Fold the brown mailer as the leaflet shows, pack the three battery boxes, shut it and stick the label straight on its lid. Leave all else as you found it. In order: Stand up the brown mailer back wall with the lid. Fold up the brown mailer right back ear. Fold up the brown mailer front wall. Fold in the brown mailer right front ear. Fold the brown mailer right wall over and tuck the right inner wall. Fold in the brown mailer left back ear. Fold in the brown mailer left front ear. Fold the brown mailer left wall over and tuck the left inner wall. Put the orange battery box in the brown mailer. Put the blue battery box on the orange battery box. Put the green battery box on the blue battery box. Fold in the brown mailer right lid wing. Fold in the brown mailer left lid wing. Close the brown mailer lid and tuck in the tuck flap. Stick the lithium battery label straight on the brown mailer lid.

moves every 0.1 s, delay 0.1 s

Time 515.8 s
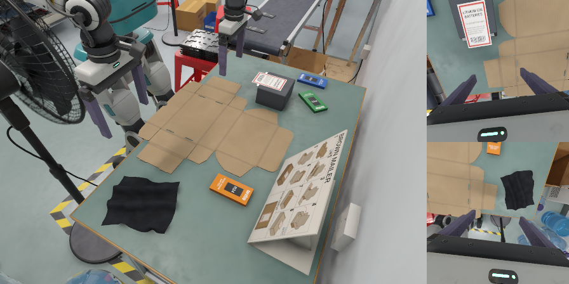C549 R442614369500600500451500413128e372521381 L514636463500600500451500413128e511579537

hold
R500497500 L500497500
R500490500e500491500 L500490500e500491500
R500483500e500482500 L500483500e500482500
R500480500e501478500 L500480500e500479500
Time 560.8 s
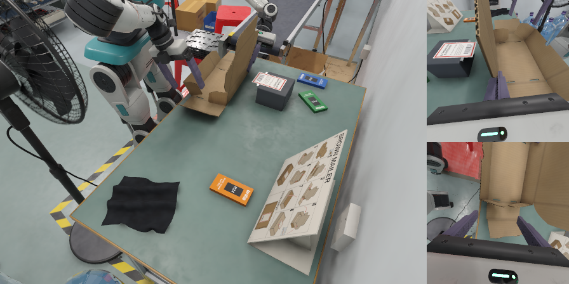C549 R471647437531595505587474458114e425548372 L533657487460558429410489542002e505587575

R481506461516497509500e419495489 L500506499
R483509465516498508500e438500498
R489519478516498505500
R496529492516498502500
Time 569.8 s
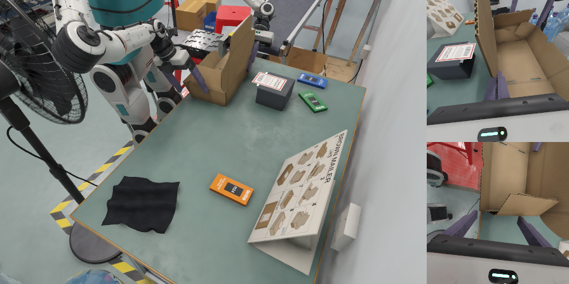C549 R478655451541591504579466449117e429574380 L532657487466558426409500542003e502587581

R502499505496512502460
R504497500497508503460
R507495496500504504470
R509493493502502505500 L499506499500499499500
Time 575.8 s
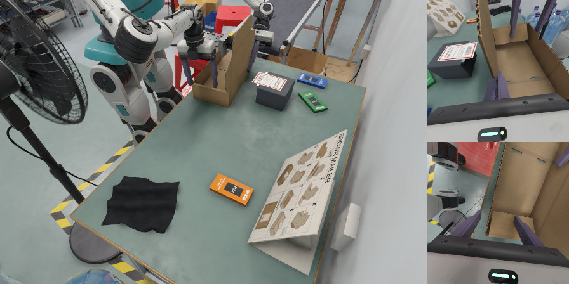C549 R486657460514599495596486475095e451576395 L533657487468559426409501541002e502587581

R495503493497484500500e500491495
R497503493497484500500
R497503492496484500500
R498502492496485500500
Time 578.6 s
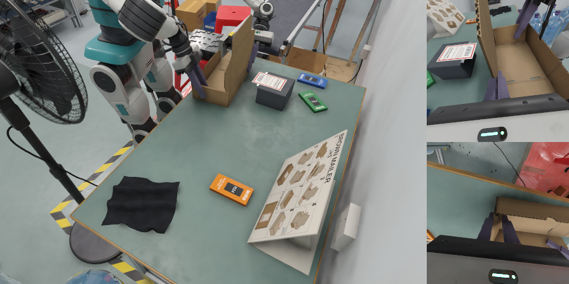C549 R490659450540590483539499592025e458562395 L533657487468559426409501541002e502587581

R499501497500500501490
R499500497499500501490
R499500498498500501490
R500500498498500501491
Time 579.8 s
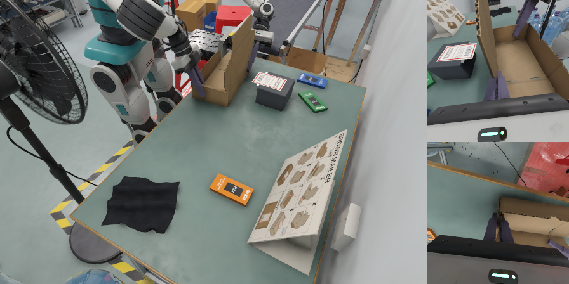C549 R489659448539590482540501592008e458561395 L533657487467558426409501541002e502587581

L498500503
L504495515
L513490527
L516489534e502489516
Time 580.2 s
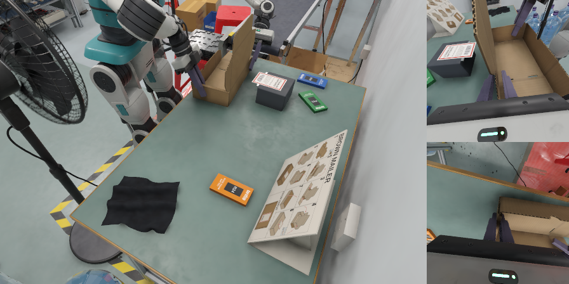C549 R490659449540590483540500592008e458561395 L535655493467559426409501541022e502586585

L516489534e502489515
L516489534e501491512
L513489532500499501494e500491512
L501488522501494505500
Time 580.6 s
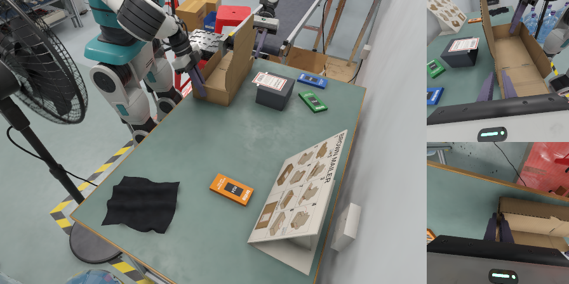C549 R490658449540590482540500592008e458561395 L541651508467559426409500541022e502581591

L489486511503489510488
R500500500 L483486506504486512500
L483485506505485512486
L483486506505486512500
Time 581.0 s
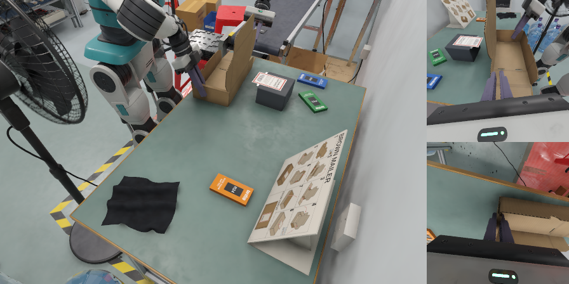C549 R490659449540590483540500592008e458561395 L535644511473558424404483522004e497577604

L483487504504486512495
L484489500504487513500
L485490496504487514500
L487493490503487514500
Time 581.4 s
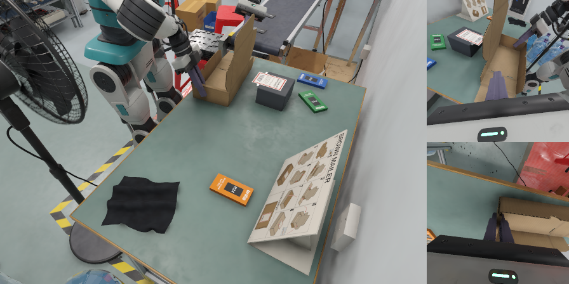C549 R490659449540590482540500592008e458561395 L528639512478559422407464500000e492572612

L488496486503488514500
L489498483504489514500
L489498480504489515500e506498495
L490498478503488515500e507499494
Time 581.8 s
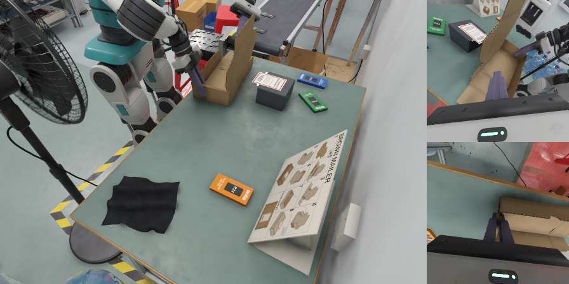C549 R490658449540590482540500592008e458561395 L523638504479558421418446482000e493571612

L490499478503488515500e507500493
L489500478503489515500
L490499477503489515500
L489500475504488515500
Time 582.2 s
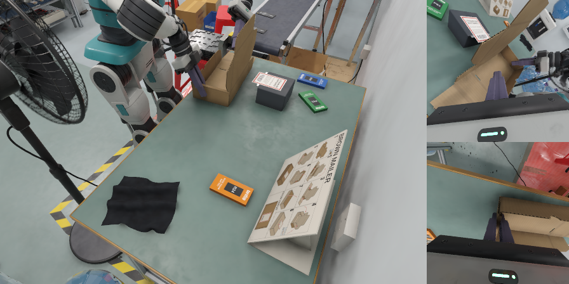C549 R490658449540590482540500592008e458561395 L519638494480557420437430466000e496572608

L489501472504489515500
L488502466503489515500
L488503460502489515500
L486503455502490516500e516507468
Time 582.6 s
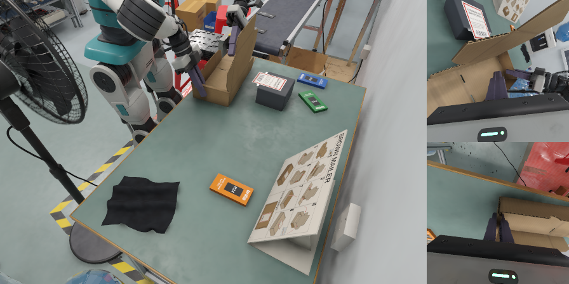C549 R490659449540590482540500592008e458561395 L514638480480556419461420454000e502574600

L485504452502490516500e517506463
L486505452501490513500e515506462
L486506455501491510500e512505463
L489505460501493506500e512499465
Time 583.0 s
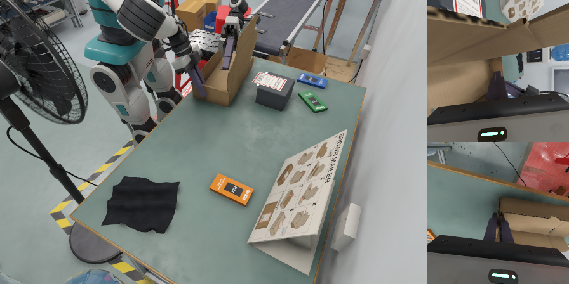C549 R490659449540590482540500592008e458561395 L508641459480553418485415449000e508577583

L490505464500494503500e513492465
L491506469500494501500e514485465
L491505473500495500500e517473459
L494503480500496499500e517464457
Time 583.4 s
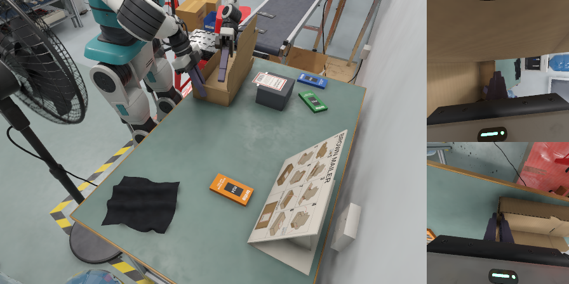C549 R490659449540590482540500592008e458561395 L503643444485552416492415448000e515571567

L499502490e510474473
L501501498
hold
hold
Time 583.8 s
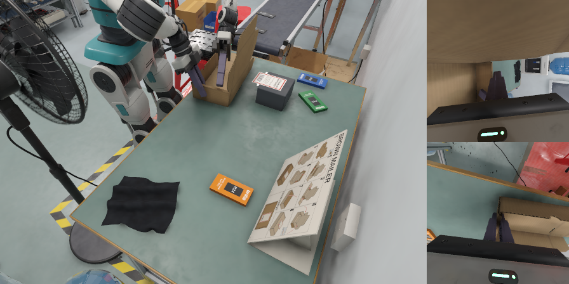C549 R490659449540590483540500592008e458562395 L503643442488553416492415448000e517565560

hold
hold
L499500500
hold
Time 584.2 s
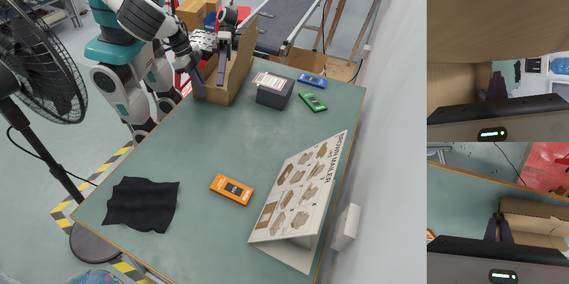C549 R490659449540590482540500592008e458561395 L503643442488553416492415448000e517565560

hold
hold
R500501500500500500506 L498503500
R500502500 L497506500
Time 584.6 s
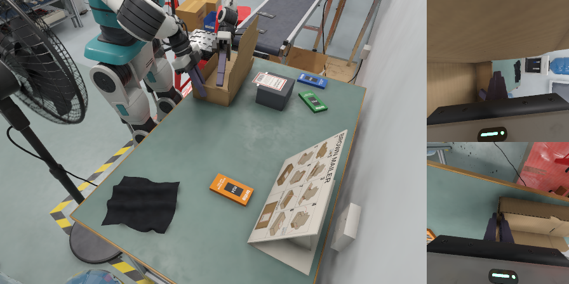C549 R490659449539590482540500592008e458562395 L503644442488553416492415448000e517565560

R500503500 L498509500
R500503500 L500510501
R500504500 L501510502
R500505500 L502512503e489526513
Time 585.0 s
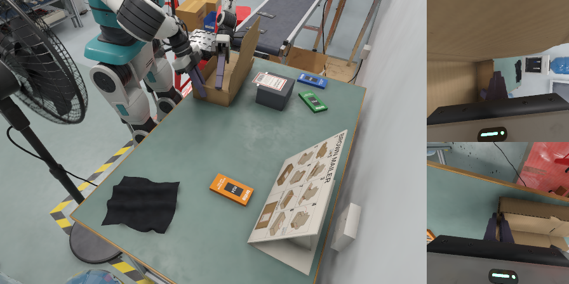C549 R490659449540590483540500592009e458562395 L502646442488552415491415449000e515571562

R500506500 L502515504e487528513
R500507500 L502519505
L502519505
hold
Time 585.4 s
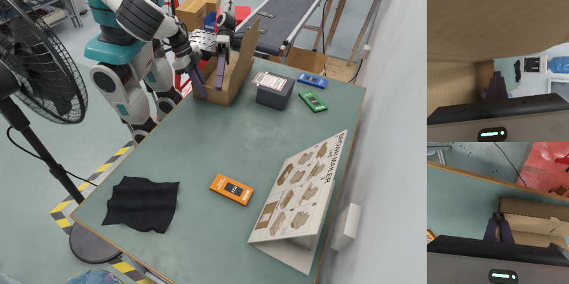C549 R490659449540590482540500592009e458562395 L502646442488550414491413451000e511579567

hold
hold
hold
hold
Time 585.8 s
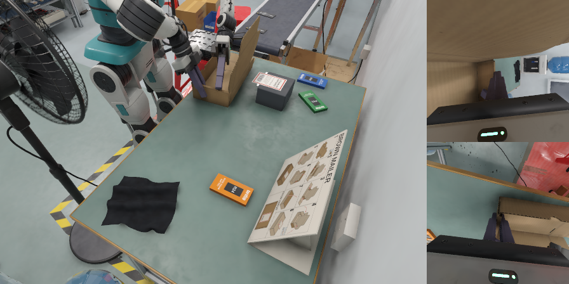C549 R490659449540590482540500592009e458562395 L502647442488549414491413451000e510580567

R499506500501499500490 L501509502
L500499501e521458477
L499490500e523444470
R499505500 L500484502e516452479
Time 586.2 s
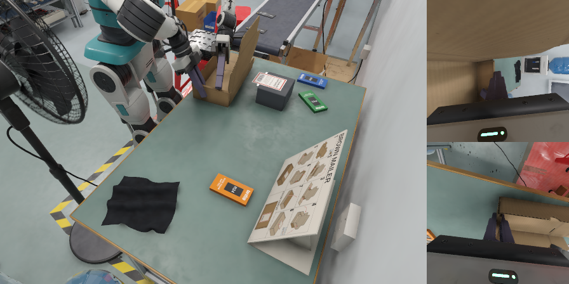C549 R490659449540590483540500592009e458562395 L502645442488552415492414449000e517567560

L507486517502504496500e503487518
R499505500500500501500 L511492536503508492500e491519555
L515495548503510489500e484525565
L516495551502511488500e483514557
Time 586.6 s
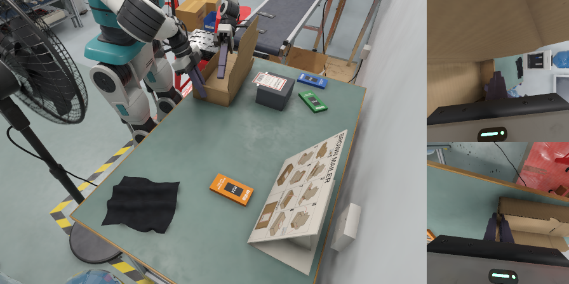C549 R490659449540590482540500592009e458562395 L506640455486557419478418447000e515567577

L514495550502512489500
L514495549502511489500
L514496546503512488500
L514498543503512487500
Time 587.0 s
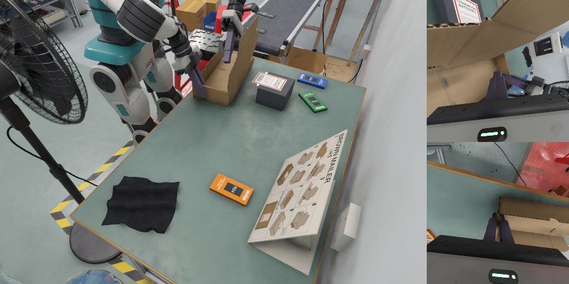C549 R490659449540590482540500592009e458562395 L512638477483563424455426449000e508567596

L513499537502512487500
L512500532503512487500e493490516
L511500527503513487500e496489511
L511500525503513487500
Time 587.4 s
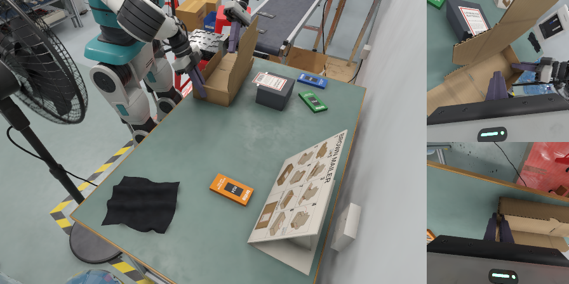C549 R490659449540590482540500592009e458562395 L517637492483569430433440457000e504562604

L511501524503512487500
L512501524503512487500
L512501523502512486500
L512501523502512486500
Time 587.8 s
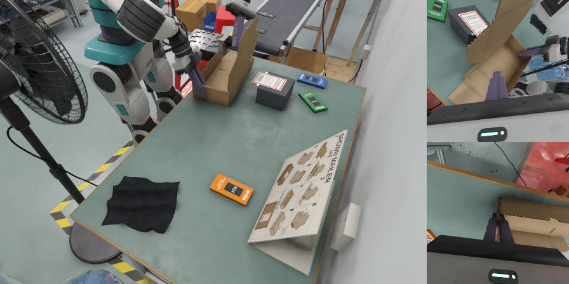C549 R490659449540590482540500592009e458562395 L522638503485575436415457469000e501560609

L511502522503512487500
L513502519503512487500
L514503516503512487500
L515505512503513488500
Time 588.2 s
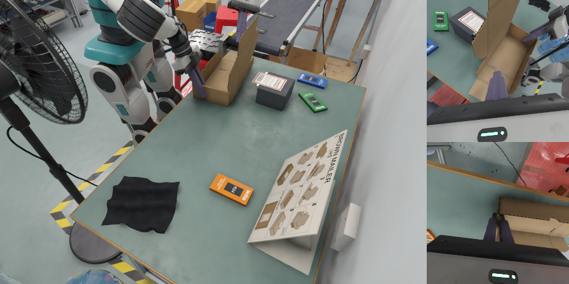C549 R490659449540590482540500592009e458562395 L527638511490580441404476485000e499558612

L516507508503514488500
L517507504503514488500
L517508501503513489500e509499490
L518509500503513489500
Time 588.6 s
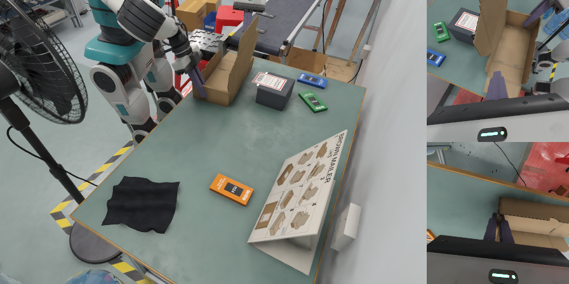C549 R490659449540590482540500592009e458562395 L534641514492584447400494505000e501558609

L519510499503514489500
L519511498503514488500
L520517495502514489500
L521524490500513490500
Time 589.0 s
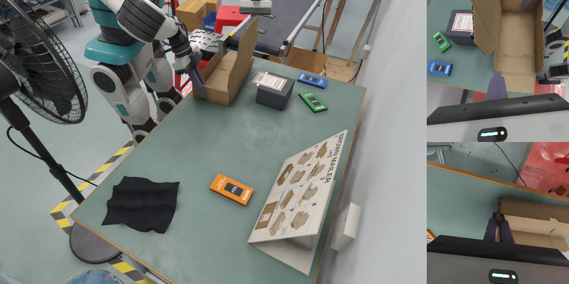C549 R490659449540590483540500592009e458562395 L542647513496587452404510526000e505560603

L519529481498511491500
L513530473497509492500
L496522475498505493500
L478510483499501492500
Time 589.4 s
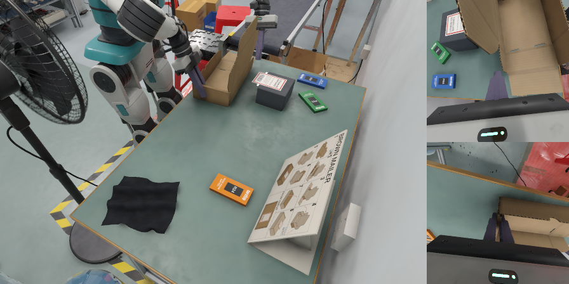C549 R490659449540590483540500592009e458562395 L547658503499586450410522539000e508568593

L466501494501499490500
L462499501502498489500
L461499496505497489500
L465499488509495489500
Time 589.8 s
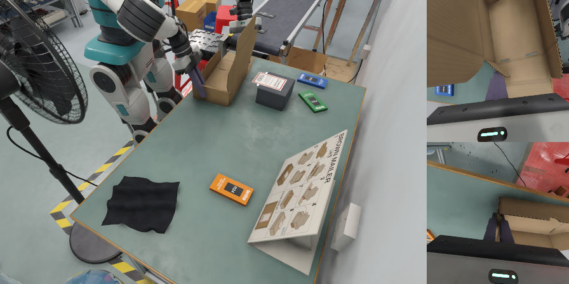C549 R490659449540590483539500592009e458562395 L531658501514587453414534538000e505567599

L480498487507496492500
L494499493503498497500
L501500499
hold
